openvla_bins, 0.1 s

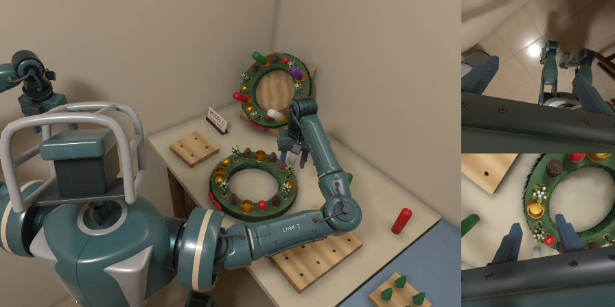R 194 32 1068, -2 74 67, -100 -2 -1, 50. L -501 -64 977, -2 73 68, 98 14 -12, 110. Base. Camera 1716, 2 -73 -68

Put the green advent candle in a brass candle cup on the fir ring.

146 126 129 128 128 128 116 128 128 128 128 128 128 255 128 128 128
